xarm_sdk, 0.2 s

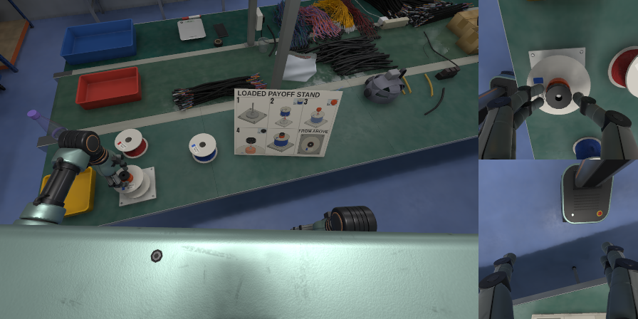R 198 -249 143, 0 0 -100, 0 100 0, 126, tips 0 -75 146, 12 74 147, -12 74 147. L 398 446 130, 0 0 -100, 99 15 0, 44, tips 0 31 146, 12 -30 147, -12 -30 147. Base. Camera 114 2 842, 45 1 -89, 2 -100 0
right.set_servo_cartesian([197.6, -249.3, 142.8, -179.9, 0.0, 180.0])
right.set_gripper_position(850)
right.move_thumb(0.0, -74.9, 145.6)
right.move_index(11.5, 73.6, 146.7)
right.move_middle(-11.5, 73.6, 146.7)
left.set_servo_cartesian([398.3, 446.4, 130.1, -179.9, 0.0, 98.4])
left.set_gripper_position(295)
left.move_thumb(0.0, 31.2, 145.7)
left.move_index(11.5, -29.5, 146.6)
left.move_middle(-11.5, -29.7, 146.8)
base.move(0.0, 0.0, 0.0)

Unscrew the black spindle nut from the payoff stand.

right.set_servo_cartesian([197.4, -249.1, 142.9, -179.9, 0.0, 180.0])
left.set_servo_cartesian([398.0, 446.4, 130.2, -179.9, 0.1, 98.5])
left.set_gripper_position(280)
left.move_thumb(0.0, 28.7, 145.8)
left.move_index(11.5, -27.6, 146.5)
left.move_middle(-11.5, -27.3, 146.8)
base.move(0.0, 0.1, 0.0)
